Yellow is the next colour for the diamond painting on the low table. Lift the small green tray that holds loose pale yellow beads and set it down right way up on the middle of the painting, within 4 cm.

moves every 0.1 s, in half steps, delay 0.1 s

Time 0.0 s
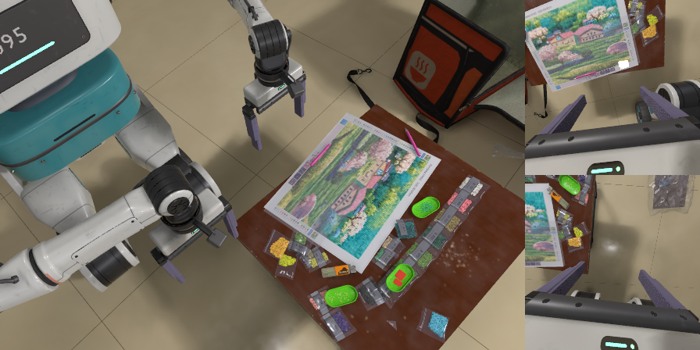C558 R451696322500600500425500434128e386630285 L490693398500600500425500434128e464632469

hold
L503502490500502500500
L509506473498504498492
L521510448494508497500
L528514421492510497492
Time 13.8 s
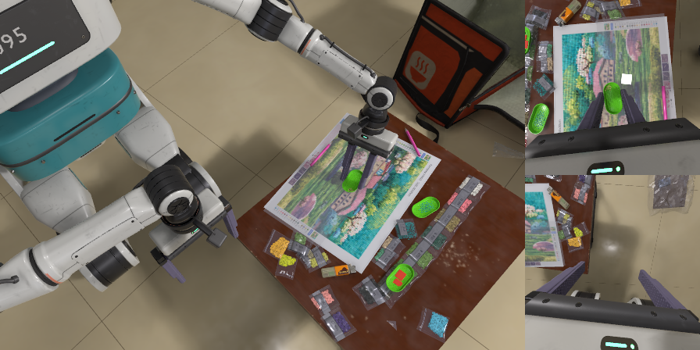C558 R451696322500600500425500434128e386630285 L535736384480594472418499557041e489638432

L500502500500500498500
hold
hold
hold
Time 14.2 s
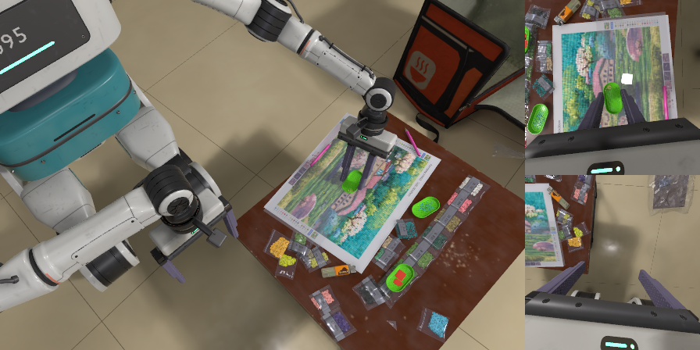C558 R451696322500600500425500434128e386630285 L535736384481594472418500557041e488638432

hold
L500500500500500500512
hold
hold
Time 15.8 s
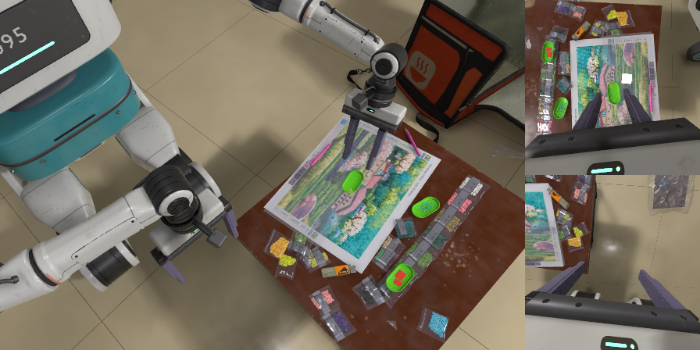C558 R451696321500600500425500434128e386630285 L537711387481594472417500556065e491627447

L500490502
L500498500
hold
hold
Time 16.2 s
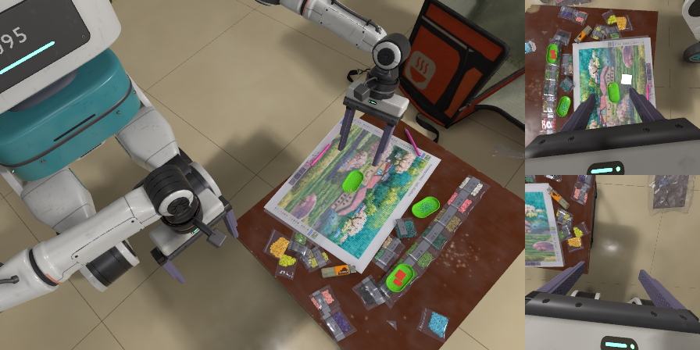C558 R451696322500600500425500434128e386630285 L537709387480594472417500556081e491627447

hold
hold
hold
hold
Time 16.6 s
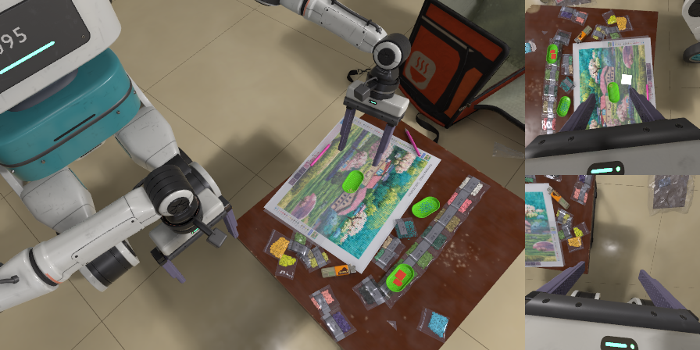C558 R451696322500600500425500434128e386630285 L537709387480594472418500557081e491627447

hold
hold
hold
hold
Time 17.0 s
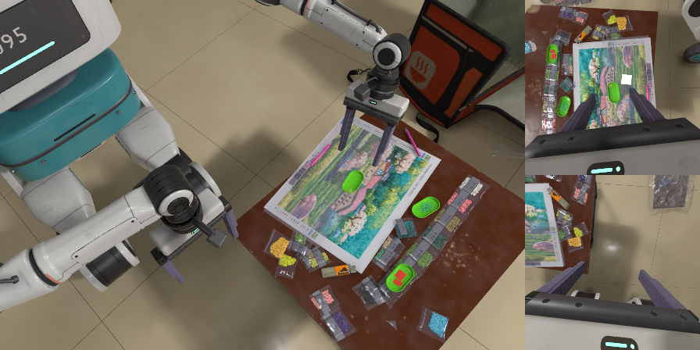C558 R451696322500600500425500434128e386630285 L537709387480594471418500557081e491627447

hold
hold
hold
hold
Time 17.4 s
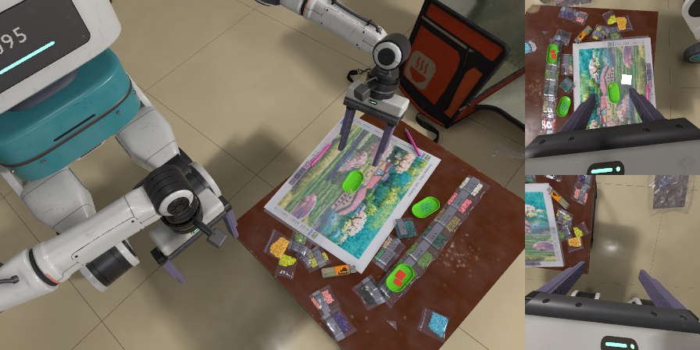C558 R451696322500600500425500434128e386630285 L537709387480594471418500557081e491627447

hold
hold
hold
hold
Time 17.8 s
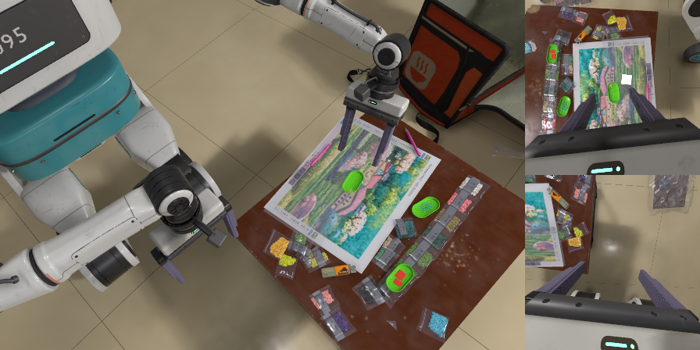C558 R451696322500600500425500434128e386630285 L537709387480594471418500557081e491627447

done
